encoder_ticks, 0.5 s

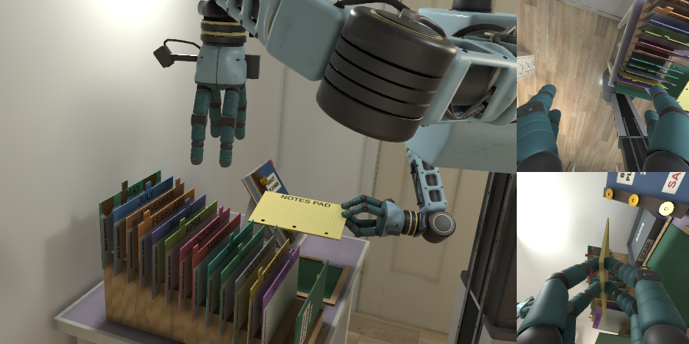R joints -14 53 -91 93 77 103 129, 182 -257 168, 100 3 7, 8 -17 -98, 0, tips 18 -8 130, 19 7 130, -19 7 131, -19 -7 131. L joints 97 58 -78 115 -79 104 -31, 415 217 461, 0 0 -100, 0 -100 0, 112, tips 19 66 131, 19 -66 131, -19 -66 131, -19 66 131. Torso joints 869. Base. Camera 301 895 663, 8 -94 -33, -99 -11 6
1894,2648,1012,3102,2922,3223,3510,0,18,-8,130,19,7,130,-19,7,131,-19,-7,131,3147,2706,1158,3354,1146,3234,1691,112,19,66,131,19,-66,131,-19,-66,131,-19,66,131,869,0,0,2048

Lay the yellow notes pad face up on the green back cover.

1887,2515,1048,2895,2995,3209,3652,0,18,13,118,19,-25,107,-19,-25,108,-19,25,108,3147,2706,1157,3355,1146,3233,1691,112,19,66,131,19,-66,131,-19,-66,131,-19,66,131,869,0,0,2048
